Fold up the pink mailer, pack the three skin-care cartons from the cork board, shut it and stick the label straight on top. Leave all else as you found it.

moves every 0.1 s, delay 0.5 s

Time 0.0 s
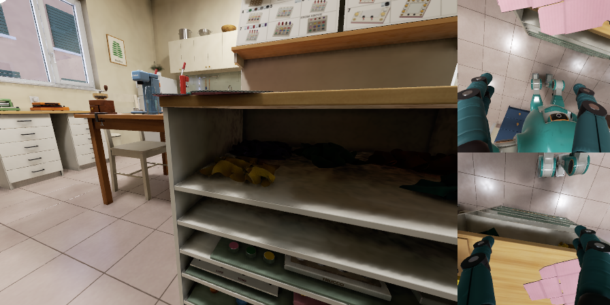C514 R558465296500600499401500513126t500425646i512574647m488574647e619432263 L472461316501600500599499487126t500575645i512426647m488426647e402427303 E507514

hold
R500499500 L500498500
R500495499e500500503 L500495499e501501504
R500490499e500498505 L500490499e502500506
R500486500e499493505 L500487500e502496505
R499482500e499489504 L500483500e503491504
R500479499e498486503 L500478499501500500500e503487503
R500476500e498485503 L500475499e504486502
R500475500501500500500e497485504 L500475500e505486502
R500478500e498485503 L500478501e504485501
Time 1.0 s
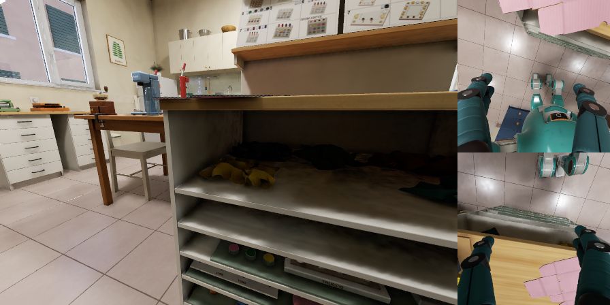C514 R559465296500600500401500513126t500425646i512574647m488574647e619435264 L472460315501600500599499487126t500575645i512426647m488426647e403430304 E507514

R500480500e498483501 L500480500e503484500
R500480500e498483501 L500480500e502484500
R500479500e498483501 L500480500e502483500
R500479500e498481500 L500479500e502482499
R500480500e498482500 L500480500e502482499
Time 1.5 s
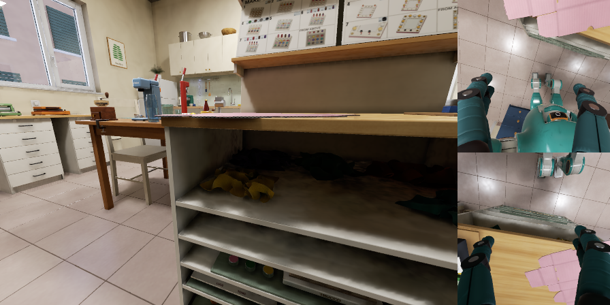C514 R558463296500600500401500513126t500425646i512574647m488574647e618437266 L472458315501600501599499487126t500575645i512426647m488426647e404432305 E507514

R500479500e498482501 L500479500e502483499
R500479500e498481500 L500479500e502482499
R500478500e498480500 L500478500e502481499
R500477500e498480500 L500477499e502480498
R500478500e498480499 L500478499e502479497
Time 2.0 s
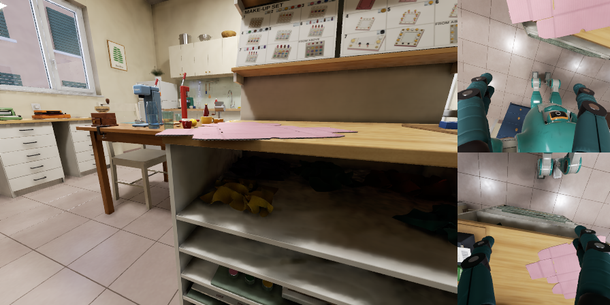C514 R558462295500600500401500513126t500425646i512574647m488574647e617439265 L472458314501600501599499487126t500575645i512426647m488426647e406435305 E507514

R500480499e499481498 L500480500501500500500e501481497
R500479499e498480498 L500478500e502481497
R500478499501500500500e498480498 L500478500e501480496
R500480500e499480497 L500481499e501480496
R500479500e498478496 L500479499e501478495
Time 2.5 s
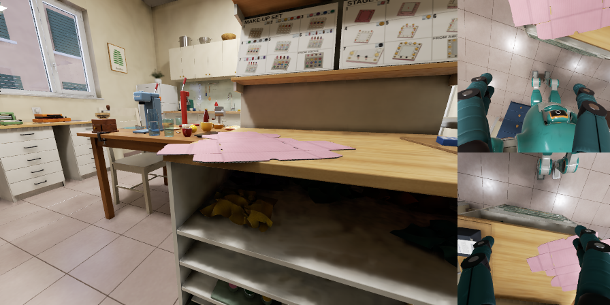C514 R558461294500600501401500513126t500425646i512574647m488574647e616440264 L471457313501600501599499487126t500575645i512426647m488426647e406437303 E507514

R500478499e498477495 L500477499e501477494
R500477499e497476495 L500477499e501476493
R500476499e497476493 L500476500e502475492
R500479500e496477493 L500479500e501477491
R500483500e497482494 L500483500e501482491
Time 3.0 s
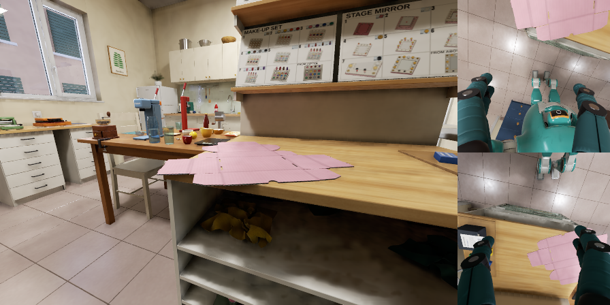C514 R558462292500600501401500513126t500425646i512574647m488574647e615442261 L471458311501600502599499487126t500575645i512426647m488426647e407438299 E507514

R500483500e496482493 L500483500e502482490
R500483501e495479489 L500483500e502479487
R500488501e495480487 L500489501e501482485
R500494502499500500500e495488491 L500495502499500500500e503490490
R500499503499500500500e497495497 L500499503e503497496
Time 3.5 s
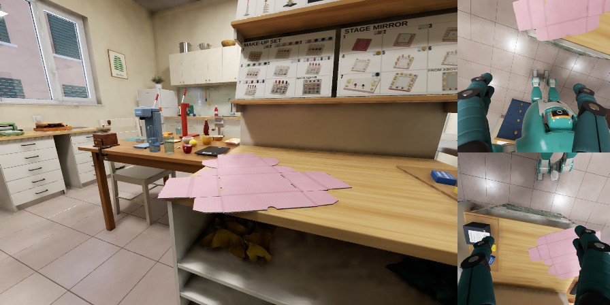C514 R558465290500600501401500513126t500425646i512574647m488574647e613444256 L471461309501600502599499487126t500575645i512426647m488426647e407440293 E507514

R501504504 L500504504498500500500
hold
L500496499501500500500
R500496497500500500500
hold
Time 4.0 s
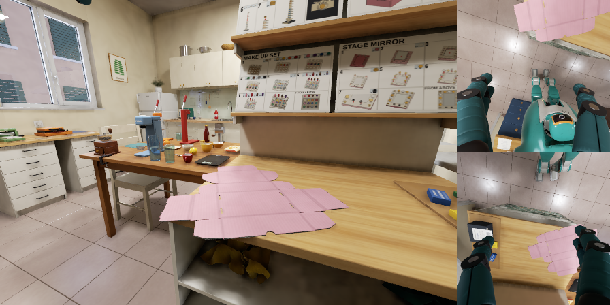C514 R557473290500600500401500513126t500425646i512574647m488574647e611449250 L471468309501600501599499486126t500575645i512426647m488426647e408445286 E507514

E500506
E500523
E500541
E500547
E500535
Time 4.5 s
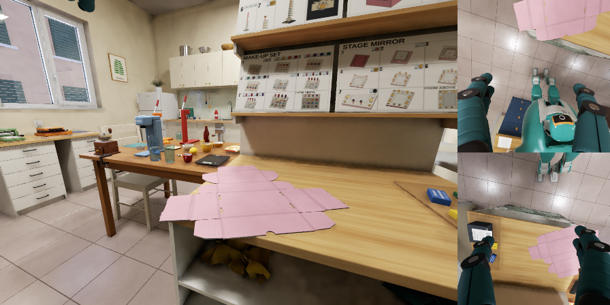C514 R558473290500600499401500513126t500425646i512574647m488574647e610449251 L471469309501600500599499487126t500575645i512426647m488426647e409446287 E507514

hold
hold
hold
hold
hold
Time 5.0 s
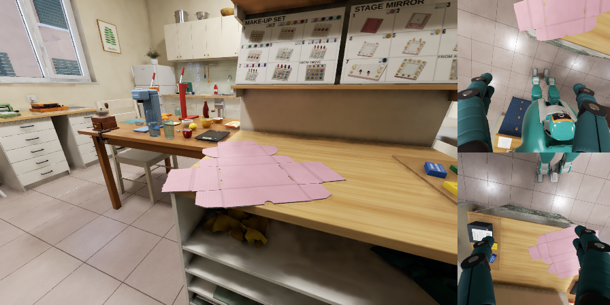C523 R558470290500600499401500513126t500425646i512574647m488574647e610445250 L471466309501600500599499487126t500575645i512426647m488426647e408442286 E507523

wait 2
B502503498
B504507496
L499500501 B507513493
B511517490
R498500501 B514522488
B516526486
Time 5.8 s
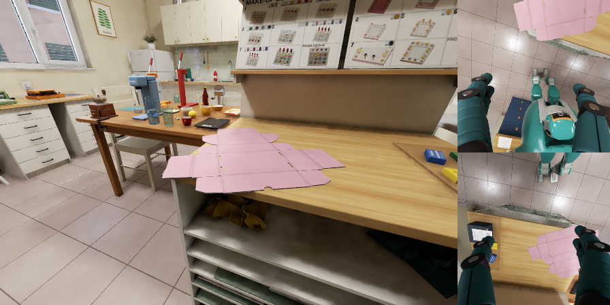C525 R558469290500600499401500513126t500425646i512574647m488574647e610444250 L471465309501600500599499487126t500575645i512426647m488426647e408441286 E507525

B517529484
B519531481
B521534480
B522535480
B523537479
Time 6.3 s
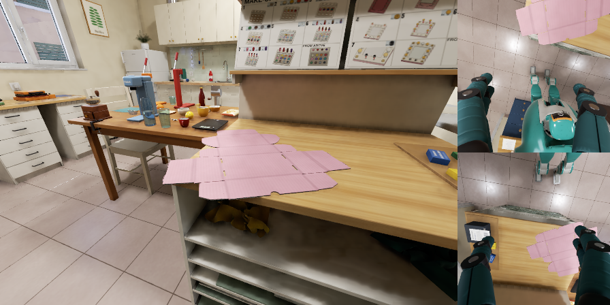C525 R558469290500600499401500513126t500425646i512574647m488574647e610444250 L471465309501600500599499487126t500575645i512426647m488426647e408441286 E507525

B523537479
B523537479
B522535479
B520533480
B519531482
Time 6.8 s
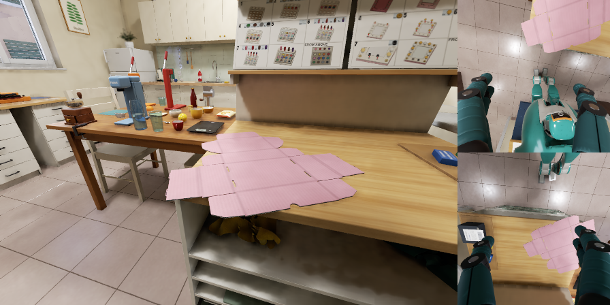C525 R558469290500600499401500513126t500425646i512574647m488574647e612444249 L471465309501600500599499487126t500575645i512426647m488426647e410441284 E507525

B518529484
B516526485
B513522488
B510517490
B507512493
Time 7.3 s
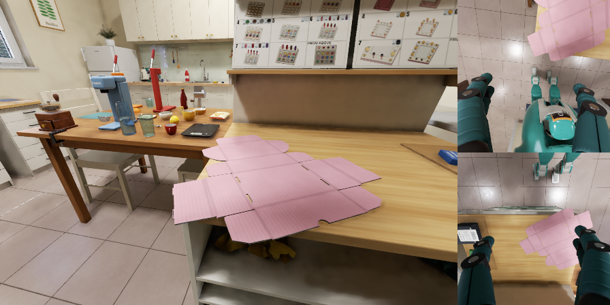C525 R558469290500600499401500513126t500425646i512574647m488574647e612444249 L471465309501600500599499487126t500575645i512426647m488426647e410441284 E507525

B504507496
hold
hold
hold
hold
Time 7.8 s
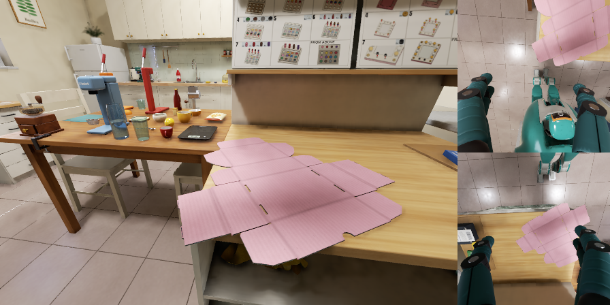C525 R558469290500600499401500513126t500425646i512574647m488574647e611444250 L471465309501600500599499487126t500575645i512426647m488426647e409441285 E507525

hold
hold
E493505
E479514
E468522
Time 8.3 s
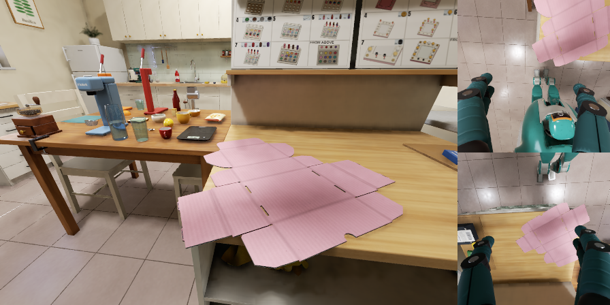C525 R558469290500600499401500513126t500425646i512574647m488574647e610444250 L471464309501600500599499487126t500575645i512426647m488426647e408441286 E507525

E471519
hold
hold
hold
hold
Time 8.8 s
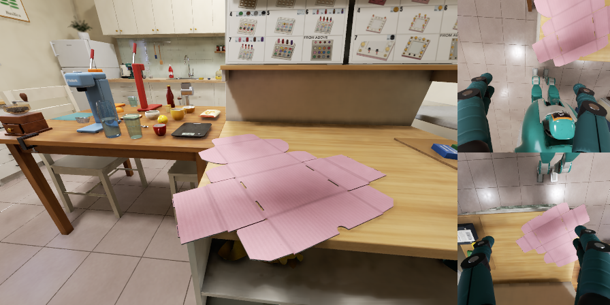C527 R555468293500600499400500508126t500425646i512574647m488574647e609444255 L467464308501600500600499491126t500575645i512426647m488426647e406440282 E505527

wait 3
R500500501
R499502504501501500500
R498504508503501501500
R497507513505501502500
R496509519507502502500e501502500
R495510524508503503500e500501500
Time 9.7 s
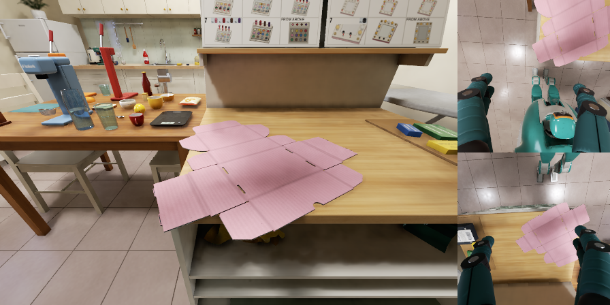C530 R549467297500600499400500500126t500425646i512574647m488574647e607443265 L461463305501600500600499499126t500575645i512426647m488426647e402439274 E500530

R495511530510503503500e501502500
R495513534512502503500e501504501
R496514539515501503500e501506502
R498513543517501502500e502506501
R499514547519500501500e502507501
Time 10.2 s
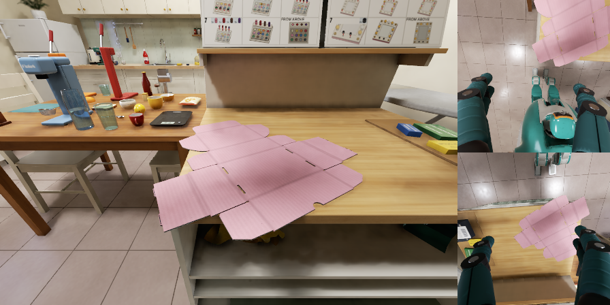C530 R548470303498600506400498502126t500425646i512574647m488574647e607444265 L461463305501600500600499499126t500575645i512426647m488426647e402439274 E500530

R500513550521498500500e502508501
R501510551523496499500e503508501
R502509551524494498500e503509501
R502508550525492496500e503510501
R500504547526489494500e503509500
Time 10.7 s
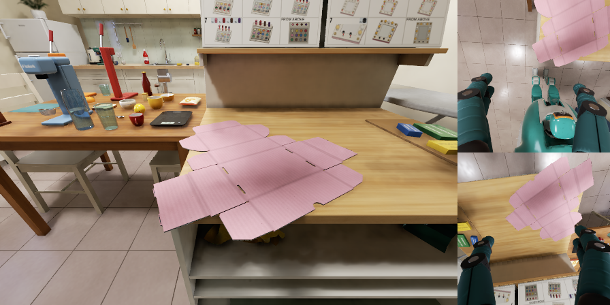C530 R546476323494596529400492505126t500425646i512574647m488574647e607446266 L461463305501600500600499499126t500575645i512426647m488426647e402439274 E500530

R497506542526486492500e503511500
R493505536527483490500e504512500
R489504530527480488500e504511500
R485508521525477485500e504511500
R481508513524474482500e503510500
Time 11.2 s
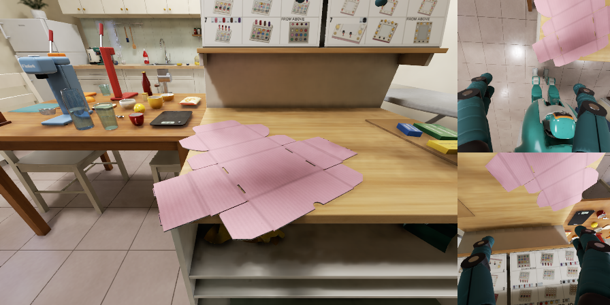C530 R546481351492576564400495494126t500425646i512574647m488574647e607450267 L461462305501600500600499499126t500575645i512426647m488426647e402439274 E500530

R477509504523473480500e503509499
R475513497522472478500e502509500
R475514491521471476500e502507500
R478515487521472474500e501504500
R481515484521473473500
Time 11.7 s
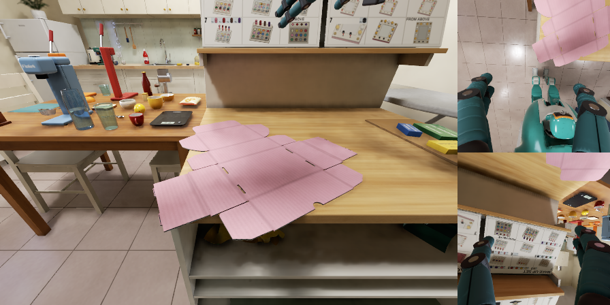C530 R541484370478543588409524465126t500425646i512574647m488574647e609456268 L461463305501600500600499499126t500575645i512426647m488426647e402439275 E500530

R484515483521474471500
R488518484520475470500
R491518485520476470500
R496519486520478470500
R501520487519479470500e499496500
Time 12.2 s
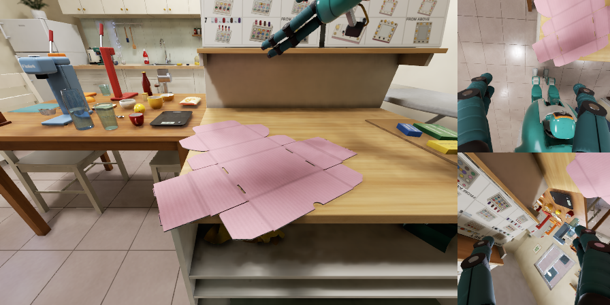C530 R529489369449525582449568448126t500425646i512574647m488574647e609459268 L461463305501600500600499499126t500575645i512426647m488426647e402439275 E500530

R506521489517480470500e499496500
R510522492516482471500e499496500
R513522494515483471500e498496501
R516522496513484473500e498496501
R519521497511485474500e498495501
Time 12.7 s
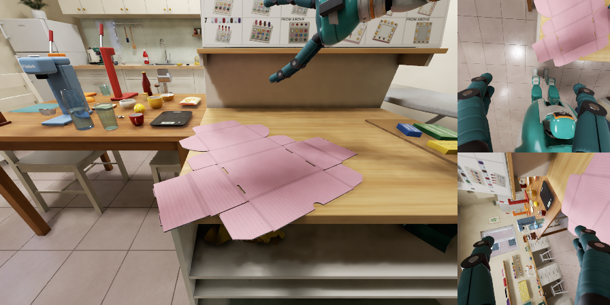C530 R521499359429533562523595477126t500425646i512574647m488574647e609458268 L461463305501600500600499499126t500575645i512426647m488426647e402439274 E500530

R520519499510486475500e498496501
R521517500509488477500e498496500
R520515501508489479500e499497500
R519512501507491481500e499497501
R519512502505492483500
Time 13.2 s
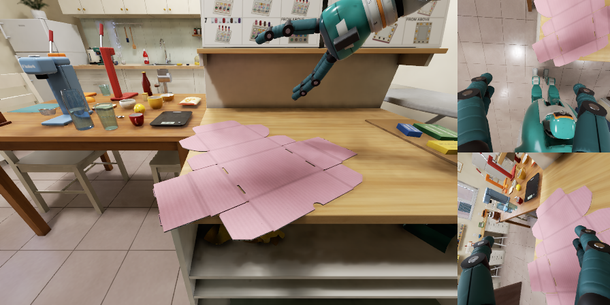C530 R527512354433554551570569518126t500425646i512574647m488574647e609457268 L461463305501600500600499499126t500575645i512426647m488426647e402439274 E500530

R517506503504494486500
R514505502503495489500
R511505501503496491500
R508503501502497494500
R504501501501499496500
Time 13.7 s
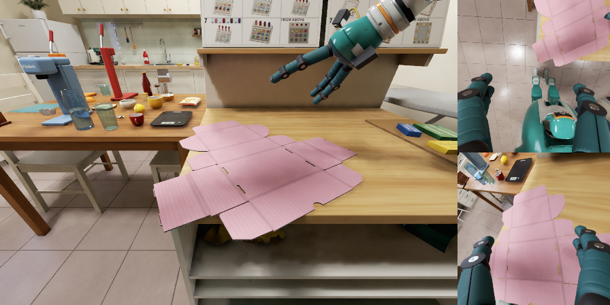C530 R537520354447570547583535543126t500425646i512574647m488574647e608455268 L461463305501600500600499499126t500575645i512426647m488426647e402440275 E500530

hold
hold
hold
R500503504t500508500i500492500m500492500 L503511505503498501500t500492500i500509500m500509500e497496496
R500506508t500512500i500488500m500488500 L506524510506496502500t500488500i500512500m500512500e495492493
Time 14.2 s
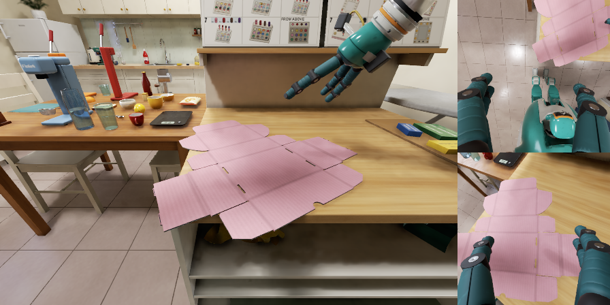C530 R545524355458578547584512553126t500425646i512574647m488574647e608453268 L461462305501600500600499499126t500575645i512426647m488426647e402439275 E500530

R500509511t500511500i500489500m500489500 L507533514509494502500t500489500i500511500m500511500e495490492
R500509512t500509499i500490499m500490499 L508537516510493502500t500491499i500511499m500511499e497495496
R500509513t500507500i500489500m500489500 L509538517511493502500t500493500i500511500m500511500e500503502
R500509513t500506500i500489500m500489500 L509539517511493501500t500494500i500511500m500511500
R500509514t500506500i500488500m500488500 L509539517512493501500t500494500i500512500m500512500
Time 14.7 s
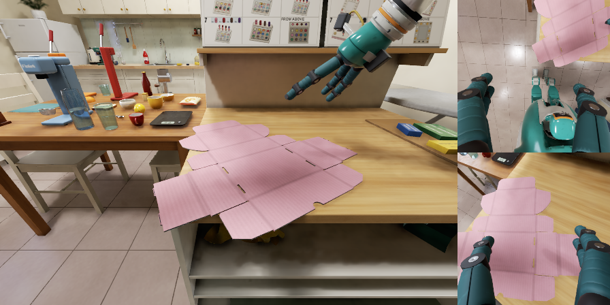C530 R546524356460578548584511553126t500426646i512572647m488572647e607453269 L461464306500600502600500501126t500574646i512428647m488428647e401439274 E500530

R500509514500499500500t500507500i500489500m500489500 L509539516512493501500t500493500i500512500m500512500
R500510513t500507500i500489500m500489500 L510540516512493501500t500493500i500512500m500512500
R500510512t500508500i500488500m500488500 L510540517511494500500t500492500i500512500m500512500
R500510512t500508500i500488500m500488500 L509539517511494500500t500491500i500512500m500512500
R500510512t500509500i500490500m500490500 L509539517512494500500t500491500i500505500m500505500
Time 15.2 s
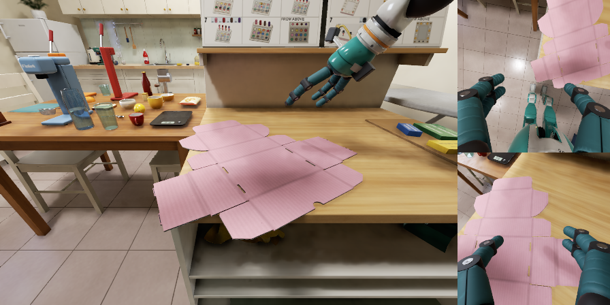C530 R546529362460578547584511553095t500442646i512554647m488554647e604459273 L466484315495598519599502513095t500558646i512447647m488447647e401438274 E500530

R500512511t500509500i500495500m500495500 L509539516512494500500t500491500i500505500m500505500
R500513510t500509500i500496500m500496500 L509539516512494499500t500491500i500503500m500503500
R500514509t500511500 L509540517512494499500t500493500i500501500m500501500e516522510
R500514507t500506499i500493499m500493499 L509540517512494499500t500494499i500507499m500507499
R500514505t500503500i500499500m500499500 L509540516510495499500t500497500i500502500m500502500
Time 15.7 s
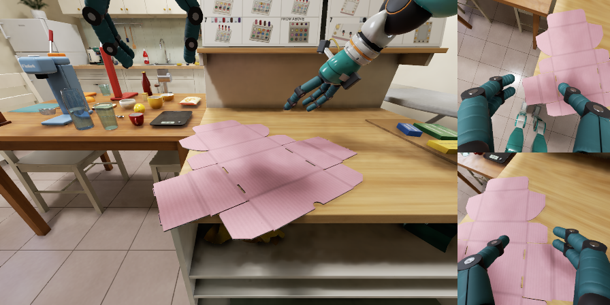C530 R546534369459578547583511554068t500452646i512537647m488537647e599466277 L471505325490592538597500526067t500548646i512464647m488464647e405447280 E500530

R500516502t500505499i500497499m500497499 L508541514506497499500t500495499i500504499m500504499
R500516501t500502500i500502500m500502500 L506541511503499500500t500485497i500510498m500510498
R500516500i500502500m500502500 L503541507t500497500i500501500m500501500
R500512500 L501534503501500500500t500501501i500497501m500497501
R500508500 L500524501
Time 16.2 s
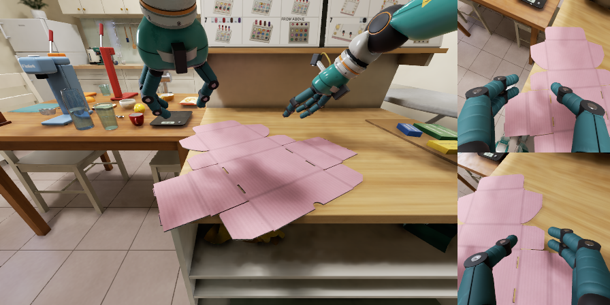C530 R546541374459578547583511554047t500466646i512530647m488530647e594473280 L476526334485581556593492536050t500536646i512468647m488468647e414460285 E500530

R500505500 L501513500
Li500498500m500498500
hold
hold
R500509500 L499509500
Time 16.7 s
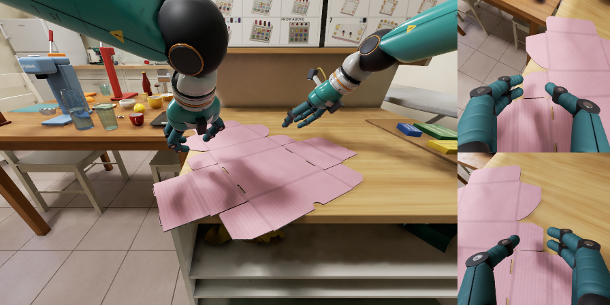C530 R546549375459578547583511554044t500468645i512530646m488530646e592479280 L478547340484578560592489539037t500529645i512474646m488474646e420474288 E500530

R499518500 L498518500
R499520499 L499520499
R499513500 L500513500
R500507500 L500507500
hold
